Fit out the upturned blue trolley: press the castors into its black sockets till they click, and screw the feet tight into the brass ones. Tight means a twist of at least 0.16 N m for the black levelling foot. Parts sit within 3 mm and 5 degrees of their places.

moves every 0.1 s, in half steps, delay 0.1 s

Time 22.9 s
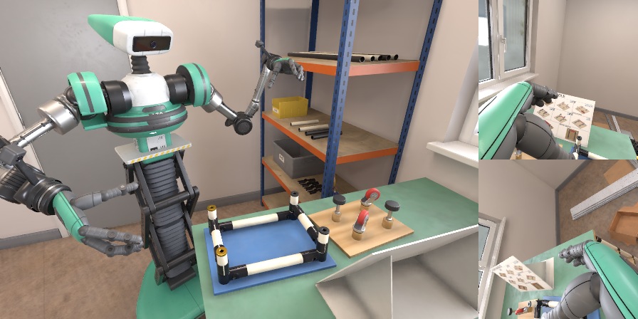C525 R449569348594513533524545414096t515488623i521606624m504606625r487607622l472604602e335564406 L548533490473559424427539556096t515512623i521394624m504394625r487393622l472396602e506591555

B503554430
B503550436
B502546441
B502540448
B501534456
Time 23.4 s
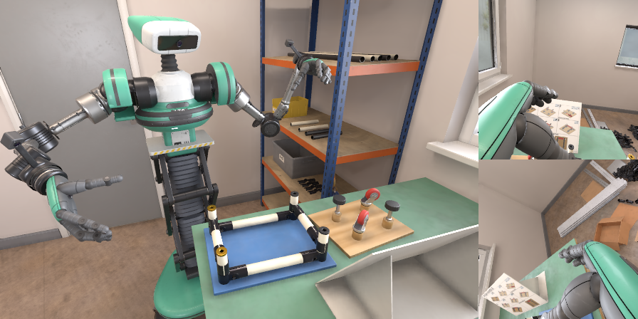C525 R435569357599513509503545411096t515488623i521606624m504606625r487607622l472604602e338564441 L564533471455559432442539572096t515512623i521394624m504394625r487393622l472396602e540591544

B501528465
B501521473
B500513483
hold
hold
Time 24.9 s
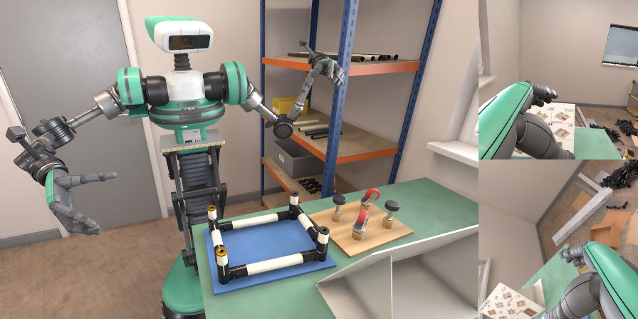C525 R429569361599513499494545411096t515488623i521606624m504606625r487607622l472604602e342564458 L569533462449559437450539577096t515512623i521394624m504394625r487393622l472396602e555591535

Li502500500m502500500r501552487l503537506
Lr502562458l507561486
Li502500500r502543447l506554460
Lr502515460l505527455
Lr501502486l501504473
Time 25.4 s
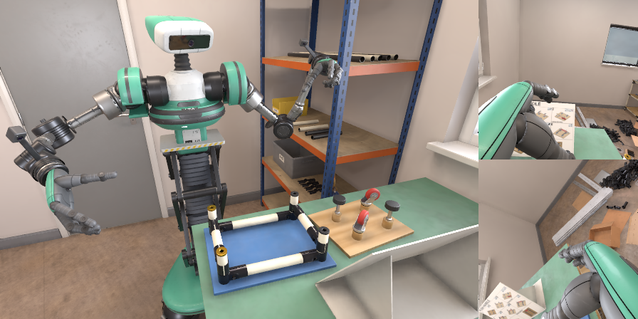C525 R429569361599513499494545411096t515488623i521606624m504606625r487607622l472604602e342564458 L569533462449559437450539577096t515512623i523395624m506394625r489460576l479461579e555591535

Lr500500498l500500491
L503502500t500498501i500506501m500503500r500500497l500500495
L516514494504502495500t500492501i500511501m500508500
L533532489508504489500t500489501i500514501m500512500
L552550483513508485500t500488501i500512500m500512500
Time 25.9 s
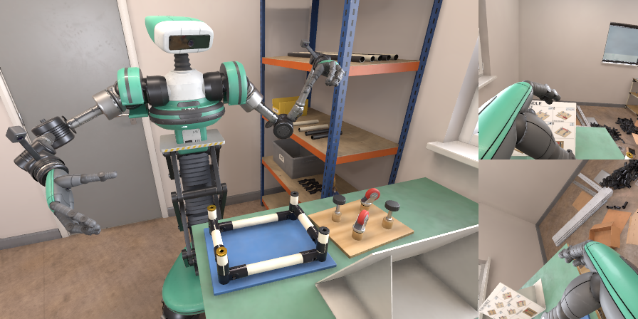C525 R429569361599513499494545411096t515488623i521606624m504606625r487607622l472604602e342564458 L571535462450561439452539578091t515507624i524403626m506399625r490460566l479461560e555591536

L565564478517510480500t500488500i500511500m500512500
L574572477518510478500t500488500i500511500m500512500
L574574477519510477500t500488500i500504500m500512500
L571576477519510477500t500495500i500505500m500505500
L571576477518508476500t500496500i500503500m501505500
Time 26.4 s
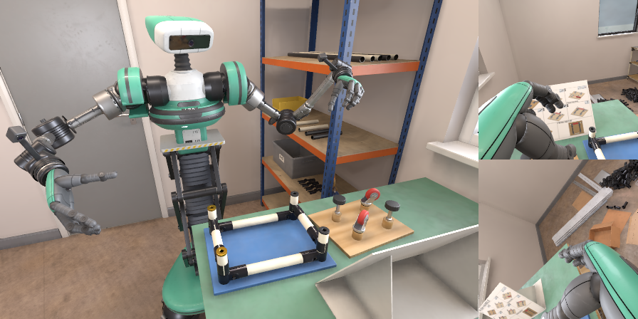C525 R429569361599513499494545411096t515488623i521606624m504606625r487607622l472604602e342564458 L589554457457578454466533588056t515489625i524418626m506418625r490460566l479461560e559586537

L569578476518508476500t500497500
L568580477518510476500t500496500i500502500
L565582478518510476500t501481497i499510498m499509498r500499498l500499498
L562584478518510476500t500496500i500503500m500502500r500499500l500499500
L560586479520508475500t500503500i500498500m500498500
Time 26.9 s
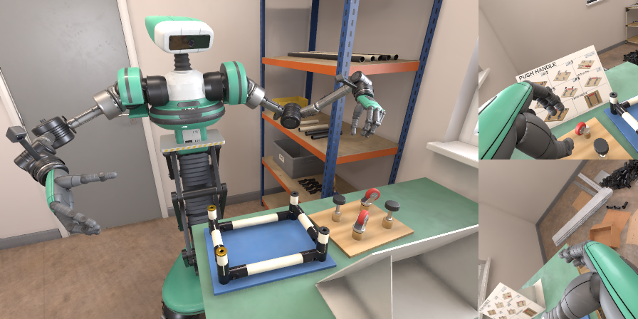C525 R429569361599513499494545411096t515488623i521606624m504606625r487607622l472604602e342564458 L607575452470591472482523595036t516477624i523426625m506425624r490460565l478461559e564579537

L557588479519508474500t499509501r500500501l501500501
L554592480518510476500
L548594481518510476500
L542594483518508476500
L533590485516508477500
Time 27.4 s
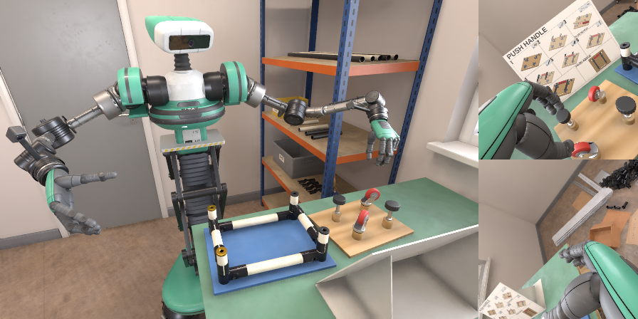C525 R429569361599513499494545411096t515488623i521606624m504606625r487607622l472604602e342564458 L621600448489599491494509599048t515484624i524422625m507421625r490460566l479460560e568573531

L524574488513508482500
L517550490509506487500
L508526496
L501508498
hold
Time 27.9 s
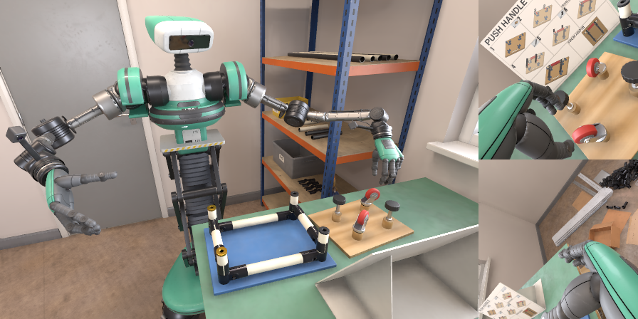C525 R429569361599513499494545411096t515488623i521606624m504606625r487607622l472604602e342564458 L626615447499600500500500600048t515484624i524422625m507421625r490460566l479460560e567573524

hold
hold
hold
L489518505
L480540508
L479554509
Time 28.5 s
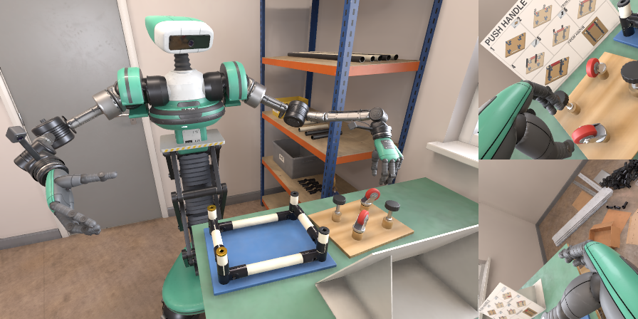C525 R429569361599513499494545411096t515488623i521606624m504606625r487607622l472604602e342564458 L626615447500600500500500600048t515484624i524422625m507421625r490460566l479460560e567574525

L486554505
L493556503
L497554500501502498500
L500546500
L501536498
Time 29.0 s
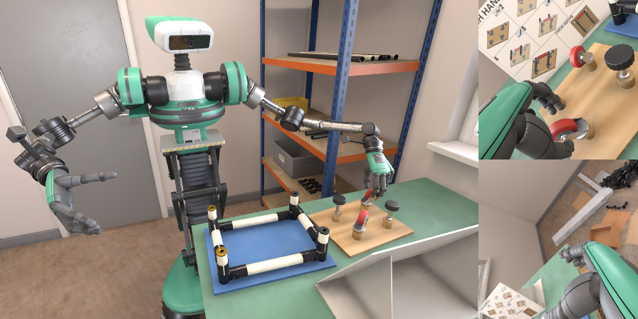C525 R429569361599513499494545411096t515488623i521606624m504606625r487607622l472604602e342564458 L622630448500600500501500600048t515484624i524422625m507421625r490460566l479460560e564580527

L500528500
L500524500
hold
hold
L499504502
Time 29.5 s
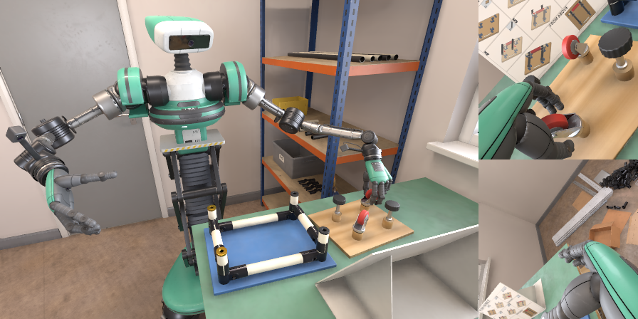C525 R429569361599513499494545411096t515488623i521606624m504606625r487607622l472604602e342564458 L623636448500600500501500600048t515484624i524422625m507421625r490460565l479461560e563581525

Lt500493500i500505500m500505500
Lt500488500i500511500m500511500
Lt500487500i500512500m500512500
Lt500490500i500511500m500511500
Lt500495498i500502499m500502499l500500499
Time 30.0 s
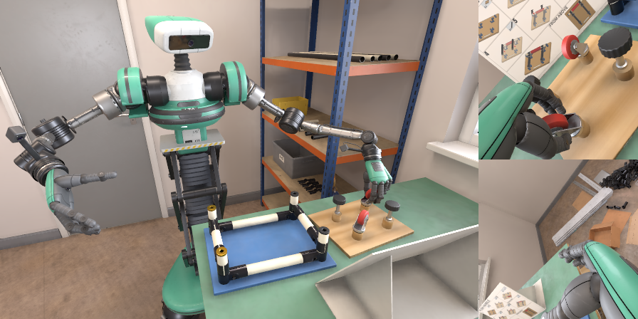C525 R429569361599513499494545411096t515488623i521606624m504606625r487607622l472604602e342564458 L623636448501600500501500600026t515474625i524433625m506432625r490460565l479461560e563581525

Lt501486496i499504498m499504498r500500498l500500498
Lt503476491i498509496m499508496r500500497l500500497
Lt503475491i498511497m499509496
Lt502474491i499513497m500510497r500500497l501500498
Ll501499498
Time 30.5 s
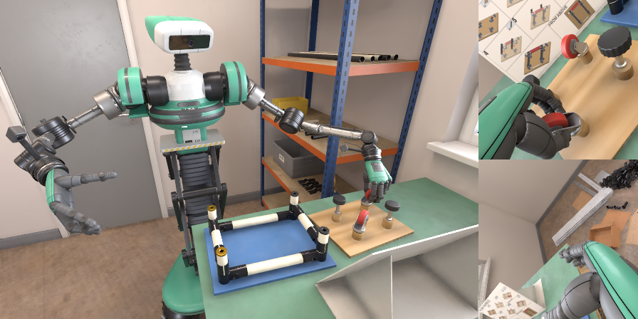C525 R429569361599513499494545411096t515488623i521606624m504606625r487607622l472604602e342564458 L623637448500600500501500600022t516471624i523434625m506435624r490459563l479460557e563581525

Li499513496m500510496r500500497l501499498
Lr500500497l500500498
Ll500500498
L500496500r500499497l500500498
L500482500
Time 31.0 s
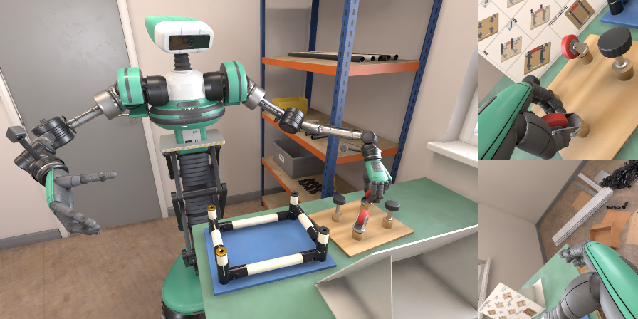C525 R429569361599513499494545411096t515488623i521606624m504606625r487607622l472604602e342564458 L622637448500600500501500600021t515471624i524435625m506435624r490460559l479460553e563581525

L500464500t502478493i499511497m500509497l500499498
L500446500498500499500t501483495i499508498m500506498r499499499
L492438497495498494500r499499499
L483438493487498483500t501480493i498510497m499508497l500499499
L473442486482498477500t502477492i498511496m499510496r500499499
